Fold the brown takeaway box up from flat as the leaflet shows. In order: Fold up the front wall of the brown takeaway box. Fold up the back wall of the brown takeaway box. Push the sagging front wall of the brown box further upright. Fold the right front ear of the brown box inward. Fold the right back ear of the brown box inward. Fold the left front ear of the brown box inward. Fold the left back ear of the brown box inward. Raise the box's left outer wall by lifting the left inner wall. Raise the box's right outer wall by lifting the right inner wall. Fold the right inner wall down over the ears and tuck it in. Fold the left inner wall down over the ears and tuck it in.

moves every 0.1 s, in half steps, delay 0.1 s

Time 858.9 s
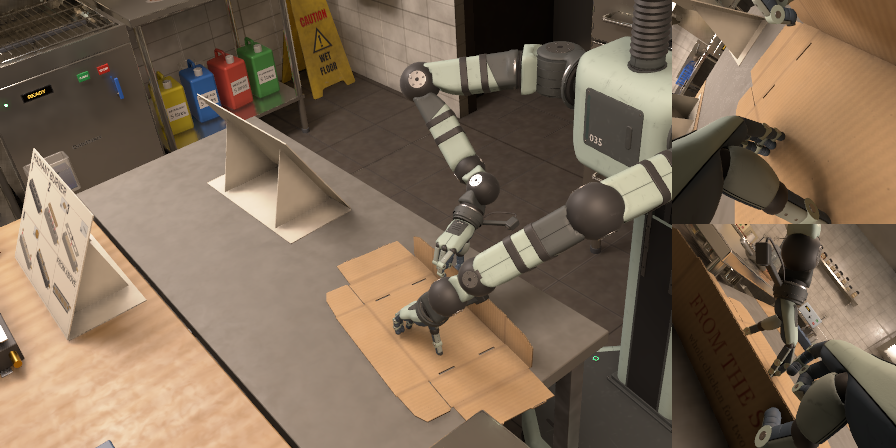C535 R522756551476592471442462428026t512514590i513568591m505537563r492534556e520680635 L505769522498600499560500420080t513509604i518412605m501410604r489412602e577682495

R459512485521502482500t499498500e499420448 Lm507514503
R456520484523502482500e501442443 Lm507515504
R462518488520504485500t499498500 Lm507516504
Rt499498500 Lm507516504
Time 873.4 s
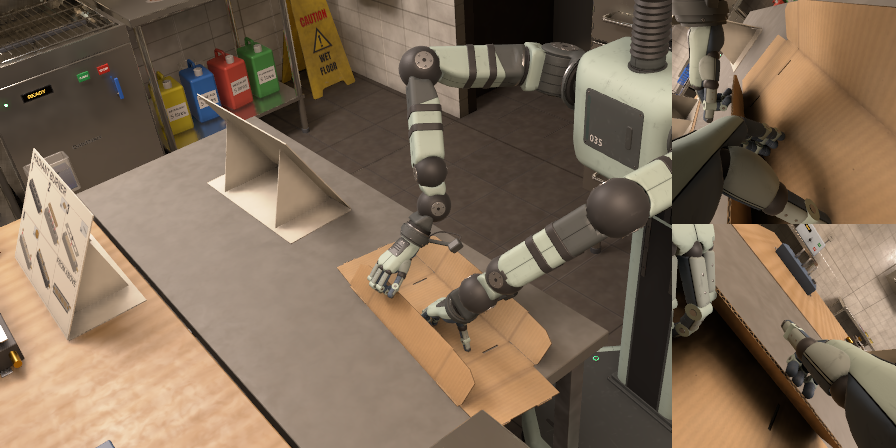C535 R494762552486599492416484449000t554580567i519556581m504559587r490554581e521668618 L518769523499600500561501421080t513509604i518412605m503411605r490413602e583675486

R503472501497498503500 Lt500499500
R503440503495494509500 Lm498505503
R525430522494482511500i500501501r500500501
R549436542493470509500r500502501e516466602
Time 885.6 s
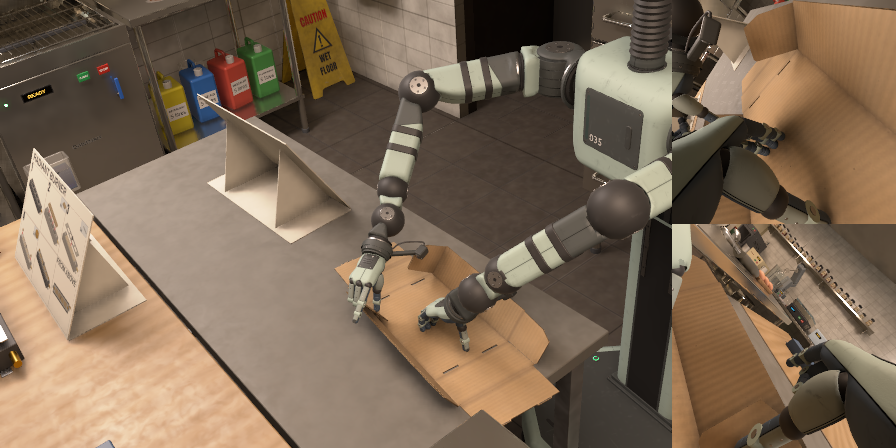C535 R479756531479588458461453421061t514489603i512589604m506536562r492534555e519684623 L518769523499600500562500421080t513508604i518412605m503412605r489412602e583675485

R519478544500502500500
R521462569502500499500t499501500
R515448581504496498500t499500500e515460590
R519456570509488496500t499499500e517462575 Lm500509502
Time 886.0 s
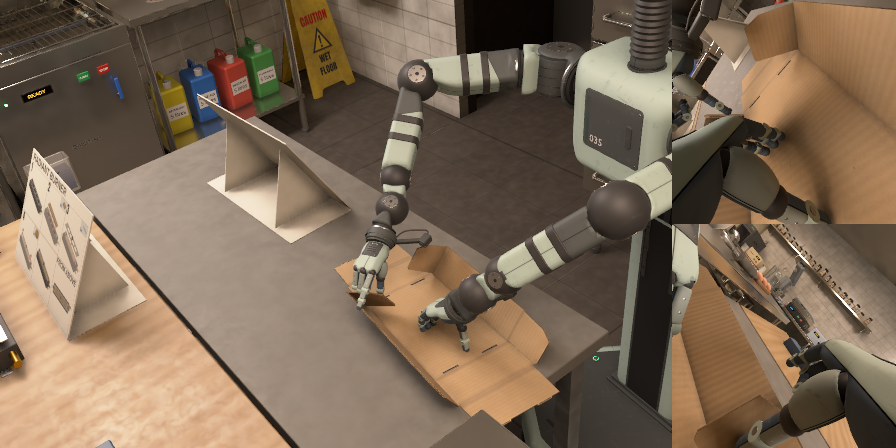C535 R482752539479588458461453421060t514490604i512589604m506536562r492534555e520679632 L518769523499600500562501421080t513508604i518412605m504412605r489412602e583675485

R532476545517478493500e513460540
R543492523521472493500e507458506 Lm500509502
R545500513523470492500e505464496
R543506508524468494500 L516498491498494496500
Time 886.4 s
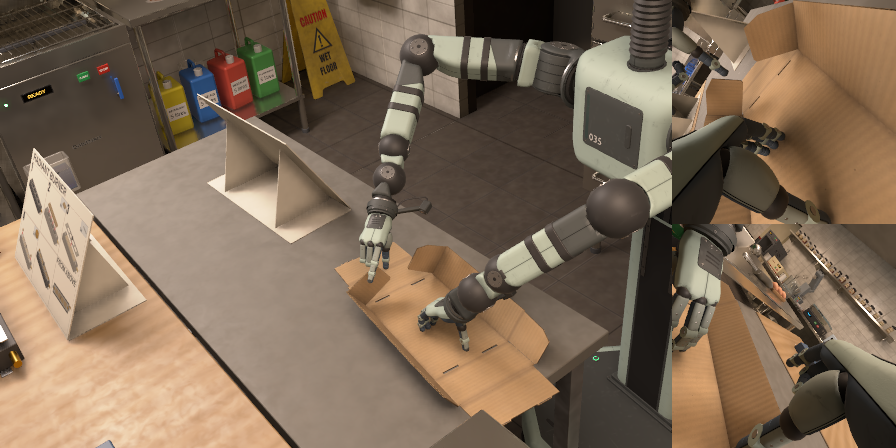C535 R488746550487593465471463412060t513490603i512589604m506536562r492534555e523670642 L517769523499600499562500421080t513508604i518412605m503413605r489412602e583675485

R538516503522468495500 L520464491504486500500
R535524496521468498500 L522424490509480507500
R536528489520468500500 L527396493513476514500m500496499
R534532488520468502500 L542404491513472514500m500493498
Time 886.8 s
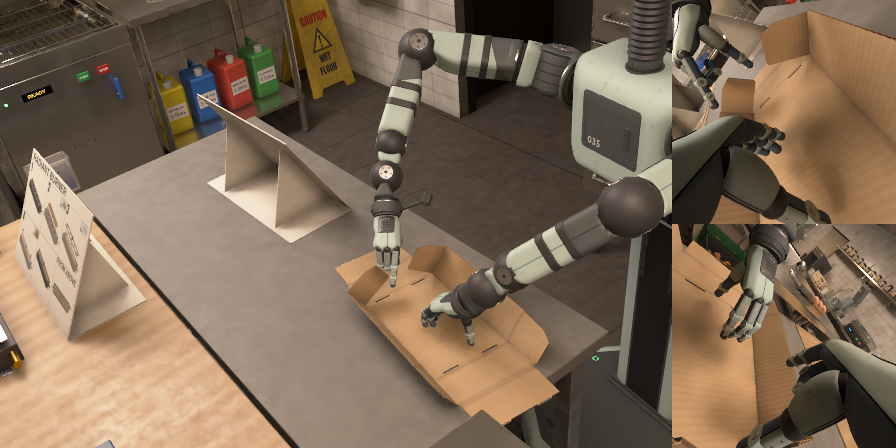C535 R496750552497598479492479403061t513489603i512589604m506536562r492534555e523666638 L520762521496600503568505427079t513508604i518412605m503420607r489412602e588670480

R534536488520466500500 L555426491513468514500m500493498e577466445
R531534487518466501500 L566450491510464513500m500496499e576482450
R530536485518468501500 L572464491509464511500e576492454
R524542490515476500500 L580478489506464508500
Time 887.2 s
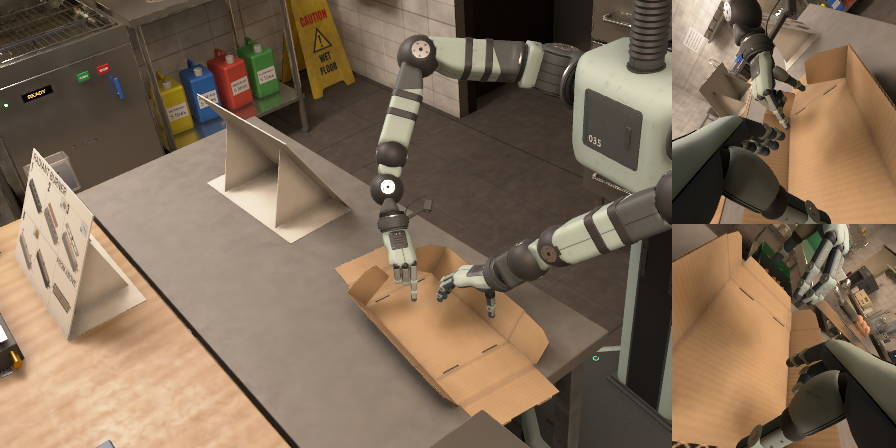C535 R504758549500600494519494402061t513489603i512589604m506536562r492534555e521666623 L532745519483598510583520449080t513508604i518412605m503413605r489412602e609660466

R514552496511486500500 L590492485505464507500
R506556504507494501500 L591518483502466506500
R501550508505498502500 L585548479502472504500
R499534507505500502500 L552568475501480502500
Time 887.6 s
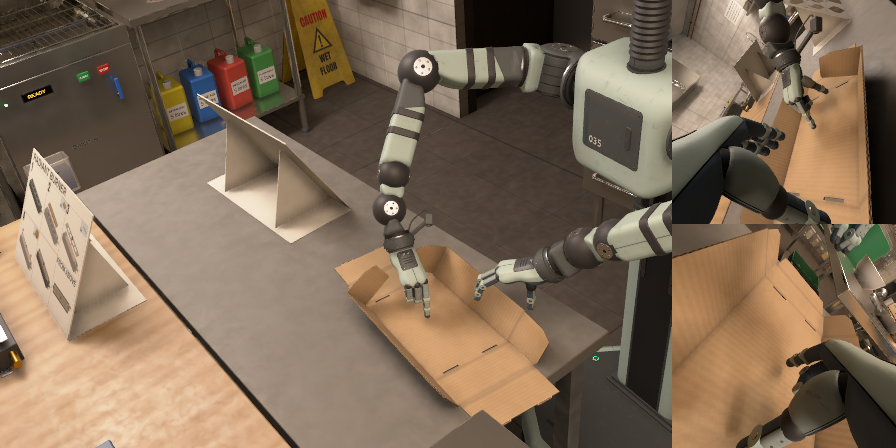C535 R506767548500600501528501404061t513489603i512589604m506536562r492534555e520670617 L548744516476597508592526469080t513508604i518412605m503413605r489412602e620662460

R499520507i501499500 L509576475502488504500
Ri501498501 L470560471501492508500
Ri501497501 L449532468501490513500
L441506464503488516500
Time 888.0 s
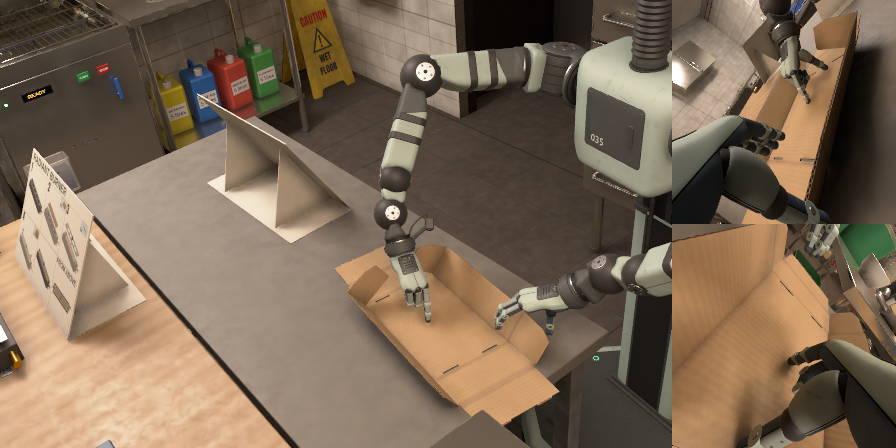C535 R506769549499600501529501404062t513490603i512591603m506536562r492534555e520672616 L552758511472596506594529480080t513508604i518412605m503413605r489412602e623676457

Ri500496501 L440494467503488516500
L437488479503490516500e478520505
Ri500496502 L430482493503494518500
Rt498500500i500495502 L427480523502496514500
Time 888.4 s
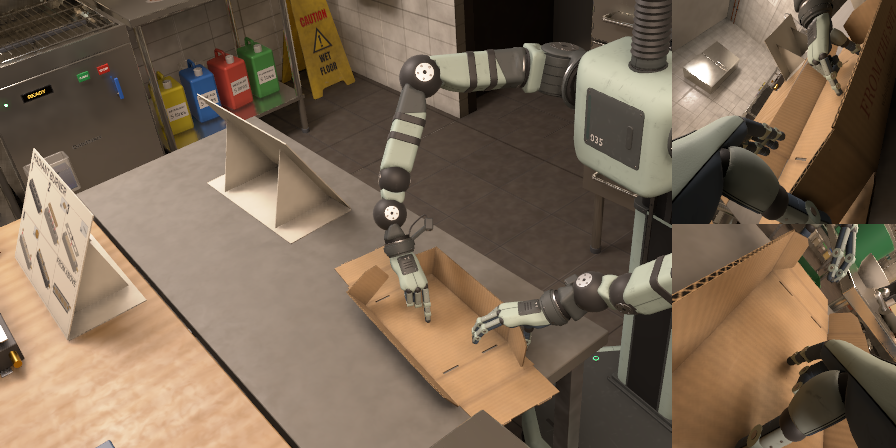C535 R506769548499600501529501404062t513489603i513591603m506536562r492534555e520672616 L539757505461592505591540488080t513509603i518412605m503413605r489412602e620680458

Rt498501500 L427480553502498510500
L448488581501500502500
Ri500495501 L477498597499500494500
L504510596497502488500t500498500e442504538
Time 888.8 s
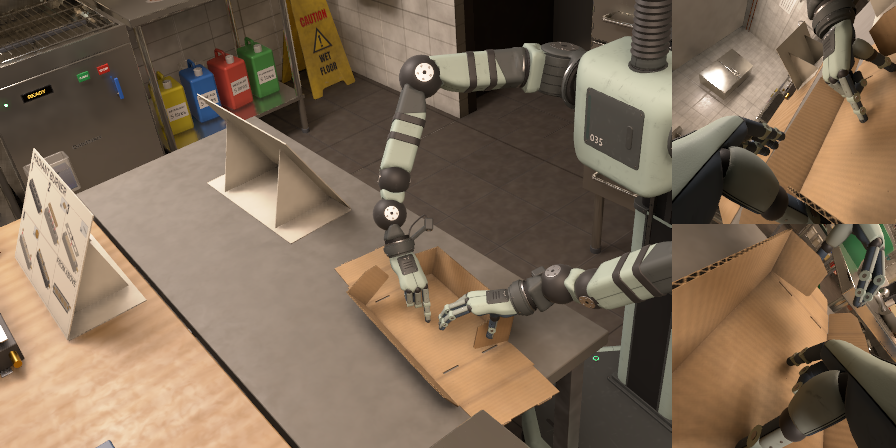C535 R506769548500600500529501404062t513489603i513590603m506536562r492534555e520672616 L525754514454589506588546490080t512510603i518412605m503413605r489412602e607682464

L524520581497506484500t501497500e460508528
Ri500494502 L525520552499506487500e474504520
Rt498502500i500492502 L513510520e489500509
Ri500490503 L503504503499500498500t502498500e496504502
